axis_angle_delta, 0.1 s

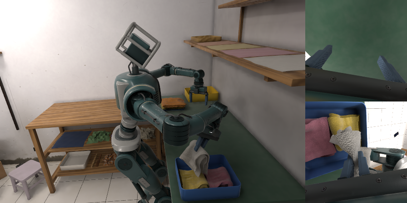R 292 -334 176, -43 -3 -90, -90 -7 44, 11. L 461 212 185, 0 0 -100, 72 -69 0, 110. Base. Camera 55 -1073 723, 5 93 -36, 99 -8 -7

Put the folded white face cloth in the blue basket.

right position: -1.2 -2.5 -0.2; rotation: -0.08 0.30 -0.95 6.8; gripper: 0.7
left position: 0.0 0.0 0.0
base: 0.0 0.0 0.0
